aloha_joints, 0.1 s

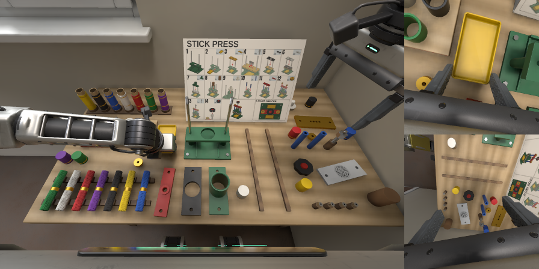R joints 93 66 -74 123 -79 105 -51, 351 -260 311, 0 0 -100, 94 34 0, 110. L joints 68 41 -105 118 -143 72 -89, 397 135 49, 38 0 -92, 0 -100 0, 69. Torso joints 435. Base. Head 0 55. Camera 112 0 537, 57 0 -82, 0 -100 0
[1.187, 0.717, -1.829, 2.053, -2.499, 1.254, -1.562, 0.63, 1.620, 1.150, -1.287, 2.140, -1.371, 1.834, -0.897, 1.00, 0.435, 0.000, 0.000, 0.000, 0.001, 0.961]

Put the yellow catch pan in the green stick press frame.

[1.215, 0.744, -1.809, 2.171, -2.385, 1.337, -1.550, 0.58, 1.620, 1.151, -1.287, 2.140, -1.371, 1.834, -0.897, 1.00, 0.435, 0.000, 0.000, 0.000, 0.000, 0.961]
